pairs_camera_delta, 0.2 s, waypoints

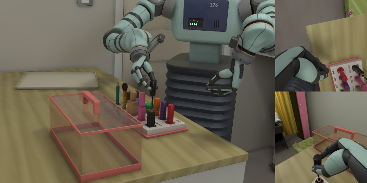R 43 -15 975, 53 81 -24, -63 19 -75, 6, tips 12 26 105, 13 53 106, 5 37 59. L 207 -11 946, -80 32 50, -39 -92 -4, 0, tips 10 -34 103, 18 -38 104, 3 -42 105. Base. Camera 1195, 4 -96 -27

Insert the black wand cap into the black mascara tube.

R: position x=-1 y=+10 z=+5 grip=-6 thumb thumb_x=+0 thumb_y=+3 thumb_z=+0 index index_x=+0 index_y=-4 index_z=+0 middle middle_x=+0 middle_y=+0 middle_z=+0 | L: position x=+0 y=+0 z=+0 rotation rx=+0.1 ry=+0.0 rz=-0.2 thumb thumb_x=+1 thumb_y=-2 thumb_z=-1 index index_x=+1 index_y=-2 index_z=+0 middle middle_x=+0 middle_y=+1 middle_z=-1 | base forward=+0 left=+0 turn_left=+0.0
